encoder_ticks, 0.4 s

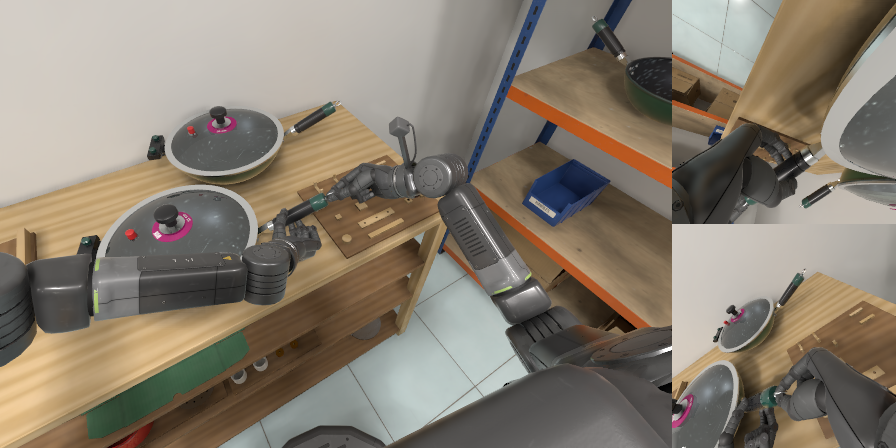R joints 15 29 -3 103 57 -65 61, 512 -205 152, 15 88 -46, 88 -33 -34, 0, tips 13 42 123, 17 50 125, 7 45 63, -10 43 56, -22 42 51. L joints 75 8 -112 92 8 -50 -53, 520 -111 106, 97 -25 -2, 14 44 89, 24, tips 15 -27 124, 24 -66 125, 7 -66 125, -10 -43 55, -22 -42 51. Torso joints 385. Base. Head -22 50. Camera 64 -31 633, 59 -24 -77, -38 -93 0
2215,2378,2020,3223,2701,1307,2744,0,13,42,123,17,50,125,7,45,63,-10,43,56,-22,42,51,2903,2135,770,3093,2144,1474,1447,24,15,-27,124,24,-66,125,7,-66,125,-10,-43,55,-22,-42,51,385,0,0,2048,1797,2616

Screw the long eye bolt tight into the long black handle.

2216,2379,2019,3223,2703,1306,2742,0,16,46,122,17,45,123,7,45,63,-10,43,56,-22,42,51,2903,2136,770,3094,2142,1473,1448,9,17,-42,120,23,-60,124,6,-55,121,-10,-43,56,-21,-42,51,385,0,0,2048,1797,2616
